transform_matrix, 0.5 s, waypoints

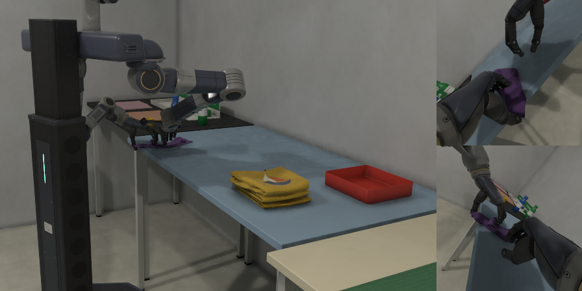R 419 52 48, 28 32 -91, 61 67 42, 20, tips 15 29 124, 21 64 125, 4 65 125, -13 65 122, -28 67 109. L 430 185 7, 20 -18 -96, -71 65 -27, 73, tips 15 -3 125, 21 -91 125, 4 -92 125, -12 -89 122, -28 -92 108. Base. Camera -1016 -1417 564, 75 61 -25, 64 -77 2
right matrix: -0.742 0.608 0.282 0.419 0.670 0.671 0.317 0.052 0.003 0.424 -0.906 0.048; gripper: 0.020; thumb: 0.015 0.029 0.124; index: 0.021 0.064 0.125; middle: 0.004 0.065 0.125; ring: -0.013 0.065 0.122; little: -0.028 0.067 0.109
left matrix: -0.676 -0.709 0.200 0.430 -0.737 0.651 -0.182 0.185 -0.002 -0.271 -0.963 0.007; gripper: 0.073; thumb: 0.015 -0.003 0.125; index: 0.021 -0.091 0.125; middle: 0.004 -0.092 0.125; ring: -0.012 -0.089 0.122; little: -0.028 -0.092 0.108
base: 0.000 0.000 0.000

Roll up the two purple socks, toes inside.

right matrix: -0.742 0.608 0.282 0.419 0.670 0.671 0.316 0.052 0.003 0.424 -0.906 0.048; index: 0.021 0.065 0.126; middle: 0.004 0.065 0.126; ring: -0.013 0.065 0.121; little: -0.028 0.066 0.110
left matrix: -0.617 -0.758 0.209 0.434 -0.787 0.595 -0.166 0.177 0.001 -0.267 -0.964 0.009; gripper: 0.062; thumb: 0.015 -0.012 0.125; index: 0.021 -0.086 0.125; middle: 0.004 -0.087 0.125; ring: -0.012 -0.083 0.122; little: -0.028 -0.085 0.109
